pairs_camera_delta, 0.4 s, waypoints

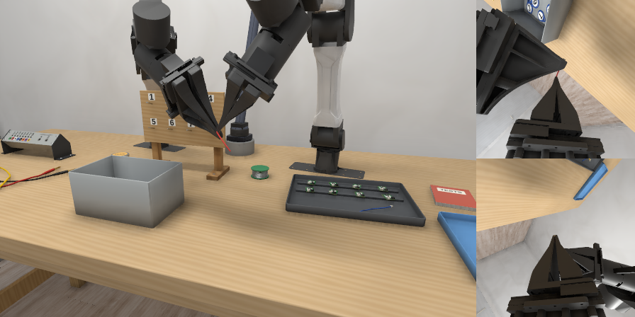R -36 -45 516, 66 67 -34, 75 -60 28, 2. L -28 -53 483, -56 83 6, 83 56 6, 0. Camera 1117, -1 -96 -29

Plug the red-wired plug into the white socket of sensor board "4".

R: position x=+0 y=+1 z=+0 rotation rx=+0.0 ry=+0.1 rz=+0.0 grip=+13 | L: position x=+0 y=+0 z=+0
